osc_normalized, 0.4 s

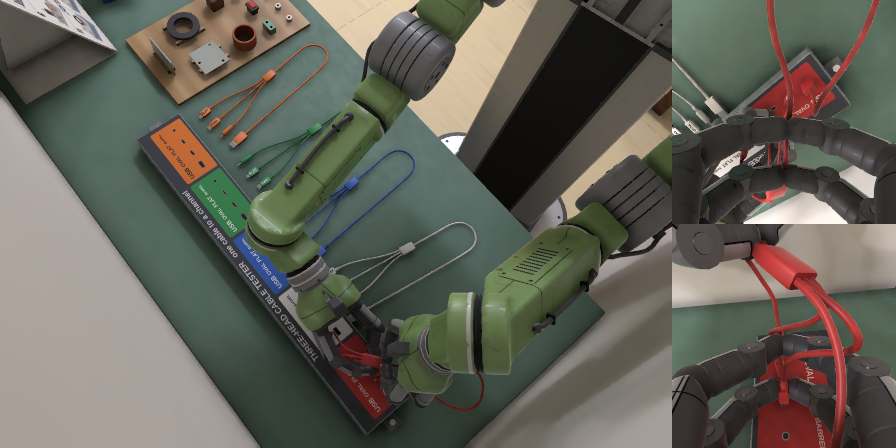R 618 -1 71, 23 87 -43, 96 -28 -5, 0, tips 18 -5 144, 18 4 144, -18 8 146, -18 -9 146. L 606 34 140, 10 -14 -98, 83 56 0, 0, tips 18 7 132, 18 -4 132, -18 -6 132, -18 7 133. Base. Camera 782 -5 980, -32 -17 -93, -61 79 6

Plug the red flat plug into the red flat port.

[-0.010, 0.008, -0.009, -0.018, -0.092, 0.090, 1.00, 0.000, 0.007, 0.001, 0.000, -0.006, -0.002, 0.000, -0.003, -0.006, 0.000, 0.000, 0.000, 0.010, 0.004, -0.001, 0.000, -0.001, -0.063, 1.00, 0.000, -0.062, -0.066, 0.000, 0.069, -0.110, 0.000, 0.072, -0.106, 0.000, -0.069, -0.105, 0.000, 0.000, 0.000]
